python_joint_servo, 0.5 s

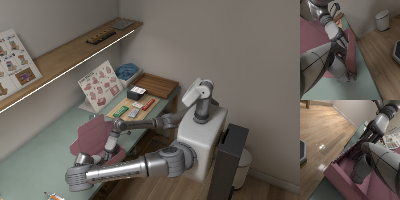R joints 36 21 -40 91 66 -74 -44, 591 -24 838, 1 1 -100, -4 100 1, 76, tips 11 4 133, 24 96 135, 6 95 135, -11 97 131. L joints 72 50 -110 83 -31 24 94, 590 124 863, 0 -2 -100, -12 99 -2, 55, tips 13 -14 134, 24 -83 135, 7 -88 135, -11 -86 131. Torso joints 812. Base. Camera -159 971 2171, 36 -73 -58, -89 -46 2
right.servo_j([0.629, 0.374, -0.696, 1.580, 1.144, -1.297, -0.776])
right.gripper.move(0.076)
right.move_thumb(0.011, 0.004, 0.133)
right.move_index(0.024, 0.096, 0.135)
right.move_middle(0.006, 0.095, 0.135)
right.move_ring(-0.011, 0.097, 0.131)
left.servo_j([1.252, 0.876, -1.914, 1.449, -0.537, 0.422, 1.639])
left.gripper.move(0.055)
left.move_thumb(0.013, -0.014, 0.134)
left.move_index(0.024, -0.083, 0.135)
left.move_middle(0.007, -0.088, 0.135)
left.move_ring(-0.011, -0.086, 0.131)
torso.move(0.812)
base.move(0.000, 0.000, 0.000)

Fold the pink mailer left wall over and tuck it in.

right.servo_j([0.625, 0.372, -0.701, 1.566, 1.148, -1.296, -0.786])
right.gripper.move(0.073)
right.move_thumb(0.011, 0.007, 0.134)
right.move_index(0.025, 0.095, 0.136)
right.move_middle(0.007, 0.096, 0.136)
left.servo_j([1.297, 0.847, -1.986, 1.429, -0.562, 0.420, 1.690])
left.gripper.move(0.054)
left.move_thumb(0.013, -0.013, 0.134)
left.move_index(0.025, -0.078, 0.135)
